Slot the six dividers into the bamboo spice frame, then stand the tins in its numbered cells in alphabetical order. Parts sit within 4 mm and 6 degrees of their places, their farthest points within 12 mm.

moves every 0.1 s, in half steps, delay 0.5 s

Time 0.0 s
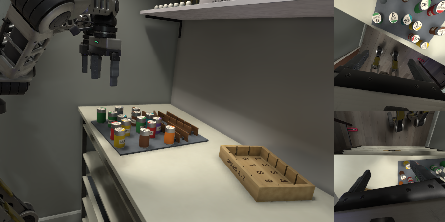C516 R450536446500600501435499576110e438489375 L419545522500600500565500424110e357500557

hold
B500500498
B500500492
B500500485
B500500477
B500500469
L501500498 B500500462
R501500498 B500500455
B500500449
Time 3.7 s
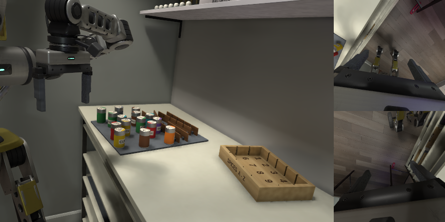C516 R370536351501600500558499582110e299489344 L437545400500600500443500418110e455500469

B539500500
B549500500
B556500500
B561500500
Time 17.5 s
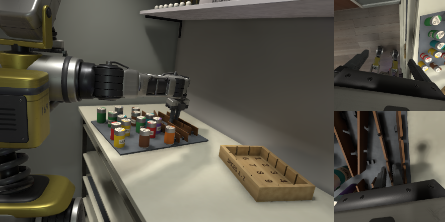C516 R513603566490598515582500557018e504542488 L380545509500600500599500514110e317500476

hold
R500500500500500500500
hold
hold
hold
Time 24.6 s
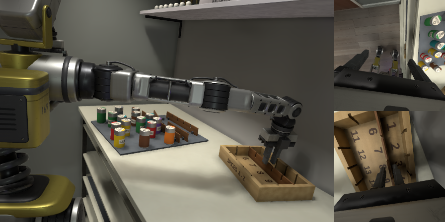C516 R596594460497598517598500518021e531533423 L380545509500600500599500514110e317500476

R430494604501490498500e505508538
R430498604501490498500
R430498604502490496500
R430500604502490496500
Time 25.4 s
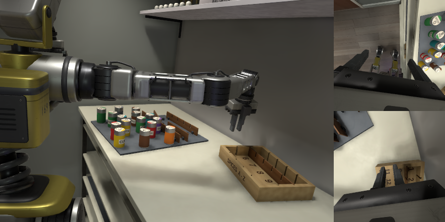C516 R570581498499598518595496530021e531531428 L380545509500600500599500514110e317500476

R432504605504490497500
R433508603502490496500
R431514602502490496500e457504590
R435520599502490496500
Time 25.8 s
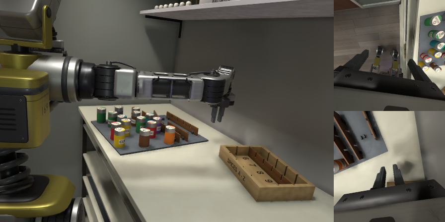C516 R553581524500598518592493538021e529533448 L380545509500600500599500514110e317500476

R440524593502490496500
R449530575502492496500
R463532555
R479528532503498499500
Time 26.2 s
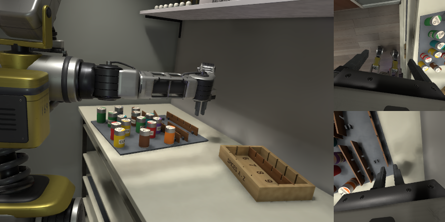C516 R537583547500598519589491545021e521535468 L380545509500600500599500514110e317500476

R490522515
hold
R499504502
hold
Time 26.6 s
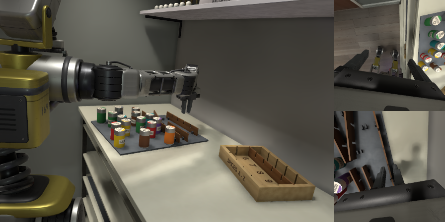C516 R525589565501598520585488551021e508537484 L380545509500600500599500514110e317500476

hold
R500516500
R500534500500498500500
R500542500
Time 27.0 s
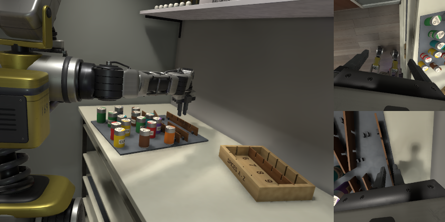C516 R523592568501598521585488551021e506538486 L380545509500600500599500514110e317500476

R500542500
R500532500
R500520500
R500508500501500498500
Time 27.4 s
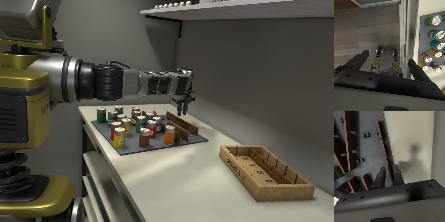C516 R523595568501598521585488551021e506540486 L380545509500600500599500514110e317500476

hold
hold
R500500500500500500497
R500500500500500500496
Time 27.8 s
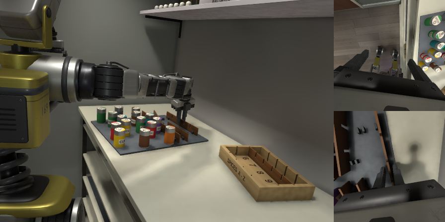C516 R523603568501598521585488552021e505543487 L380545509500600500599500514110e317500476

hold
R500500500500500500497
hold
R498500499500500500497
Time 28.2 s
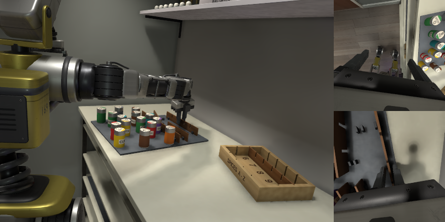C516 R523604568502598522585487552021e505543486 L380545509500600500599500514110e317500476

hold
R501500498500500500497
hold
R502500501500500500497
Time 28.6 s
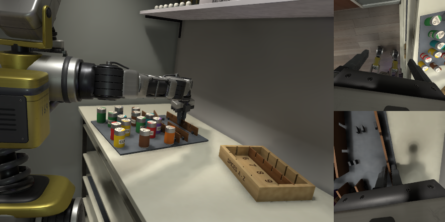C516 R523604568502598522585487552014e505543486 L380545509500600500599500514110e317500476

hold
hold
R502500501500500500500
R500500500
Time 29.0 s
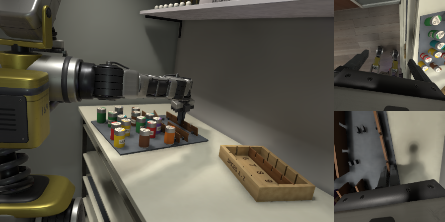C516 R523604568502598522585487552006e506543486 L380545509500600500599500514110e317500476

R500500500500500500509
hold
hold
hold
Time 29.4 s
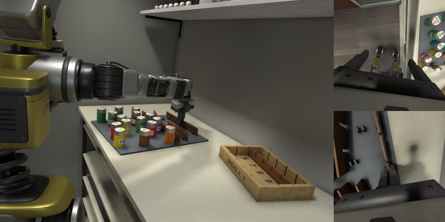C516 R523604568501598521585487552004e505543486 L380545509500600500599500514110e317500476

R498482499500500500490
R499462497
R505434489
R513418473500502500500
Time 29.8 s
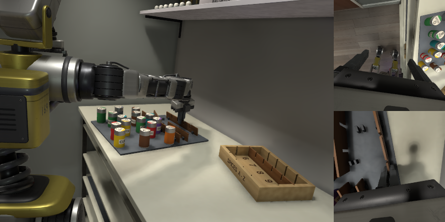C516 R523604568501598521585488552005e505543486 L380545509500600500599500514110e317500476

R533438438499506502500
R552470405498510504500
R561492387497512505500
R560500385497510505500
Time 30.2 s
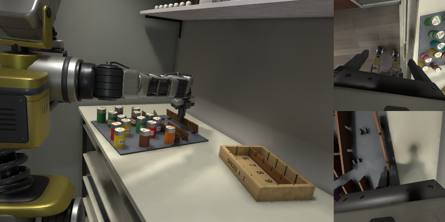C516 R523596567501598521585487552004e508539484 L380545509500600500599500514110e317500476

R560502385497510505500
R562500385498510504500
R562500385498510504500
R559502386496510504500
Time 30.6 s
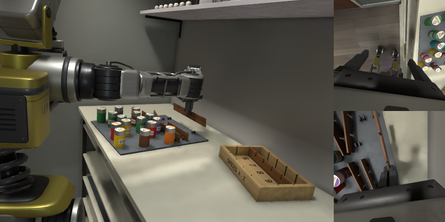C516 R533587549501598521588489546004e522536466 L380545509500600500599500514110e317500476

R559502386496512504500e507482410
R561500387498512504500e501486413
R561500387500510504500e496492418
R561500387498510504500
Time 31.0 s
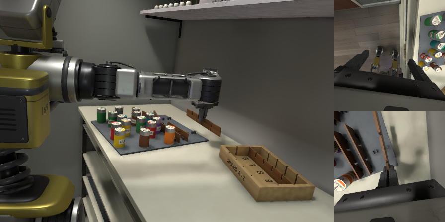C516 R546587524500598520592492539004e530532442 L380545509500600500599500514110e317500476

R561502387498510504500
R561502387498510504500
R559502391498512504500
R556504396498510504500e488504461
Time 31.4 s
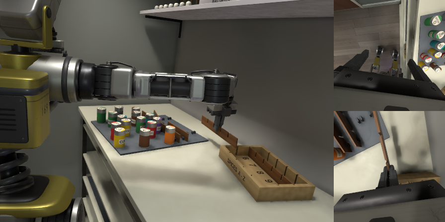C516 R560587499499598519595495531004e530529423 L380545509500600500599500514110e317500476

R546506411499508502500e489508468
R538506429499506502500e494504481
R526504453499504502500e499506493
R515504474499504502500e499504497
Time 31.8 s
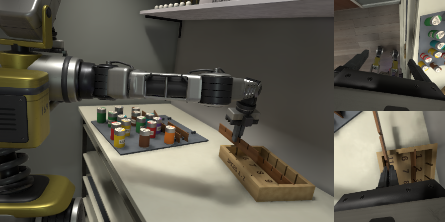C516 R573587474498598518597498524004e527527409 L380545509500600500599500514110e317500476

R505504489
R501502498
hold
hold
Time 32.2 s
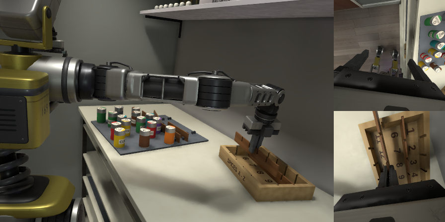C516 R581588458496598518598500519004e526528405 L380545509500600500599500514110e317500476

R500510500
R500520500
R500524500
R500520500
R502514501
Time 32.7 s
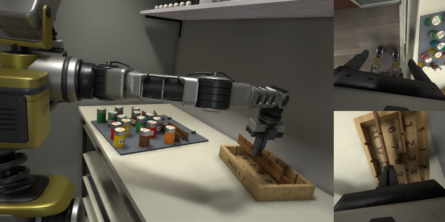C516 R582589457496598517598500518004e526528405 L380545509500600500599500514110e317500476

R500508500
R500504500
hold
hold
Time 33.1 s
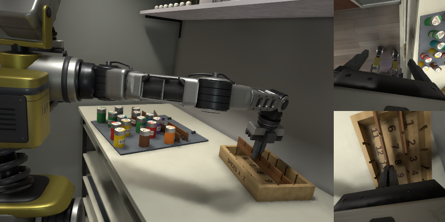C516 R582593457496598517598501518004e526530405 L380545509500600500599500514110e317500476

R501510498
R500522500
R500530500
R500532500
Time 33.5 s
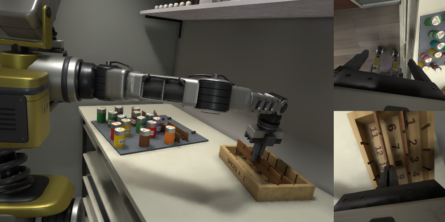C516 R582594457496598517598500518004e526530405 L380545509500600500599500514110e317500476

R500530500
R500526500
R500520500
R500516500
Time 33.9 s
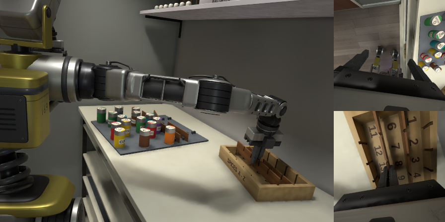C516 R582598457496598517598500518004e526531406 L380545509500600500599500514110e317500476

R500516500500500500500
hold
hold
R500508500499500502514
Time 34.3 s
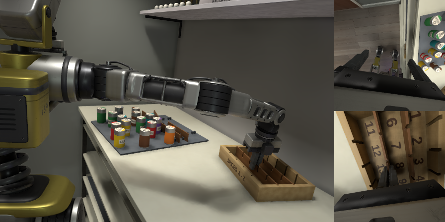C516 R582602457497598517598500518004e527532406 L380545509500600500599500514110e317500476

R500502500
R500500500
hold
hold
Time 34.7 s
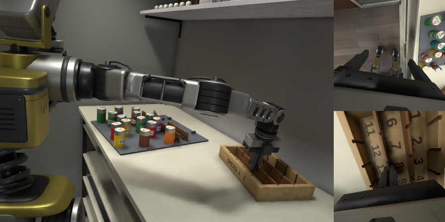C516 R582602457498598518598499518004e527532406 L380545509500600500599500514110e317500476

hold
hold
hold
R500482500
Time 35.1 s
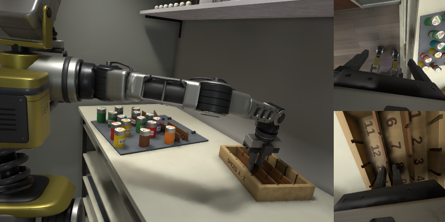C516 R582602457497598517598500518018e527532406 L380545509500600500599500514110e317500476

R499460502
R493432510500498500500e496484491
R480416521e496478491
R454438553498496499500e496476496
R427472584496492498500e502484510
R414494600496490496500e508492524
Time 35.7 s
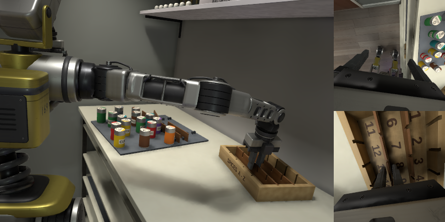C516 R582600457497598517598500518018e526530406 L380545509500600500599500514110e317500476

R413500602495490497500e510496534
R413500598496492498500e514500547
R413502598496492498500e514502556
R415502598496492498500e513508563
